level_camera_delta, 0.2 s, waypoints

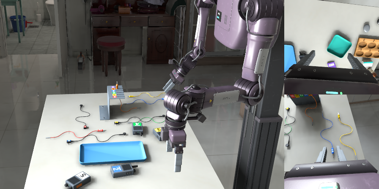R 157 807 1936, -61 79 -8, -13 1 99, 32. L 121 680 1036, 0 100 0, 14 0 -99, 110. Base. Camera 871, 1 40 92, 100 -2 0

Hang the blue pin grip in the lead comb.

R500530500500500501494 L500500500500500500500 B500501500
